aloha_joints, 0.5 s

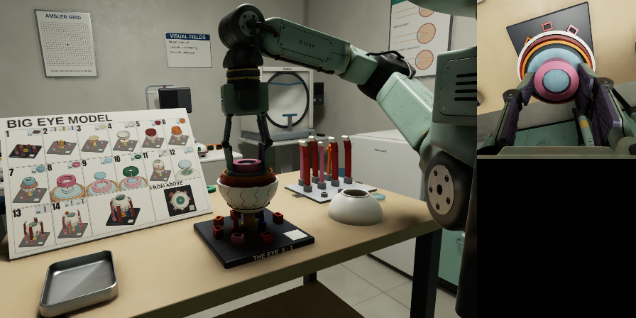R joints 23 115 -63 114 -56 102 106, 500 250 163, 0 0 -100, -9 -100 0, 56. Torso joints 581. Base. Camera -59 412 282, 95 -25 -20, -26 -96 -4
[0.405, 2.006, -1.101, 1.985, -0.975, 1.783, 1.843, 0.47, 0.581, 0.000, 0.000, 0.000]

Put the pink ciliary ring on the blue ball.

[0.405, 2.007, -1.100, 1.985, -0.975, 1.783, 1.843, 0.58, 0.581, 0.000, 0.000, 0.000]
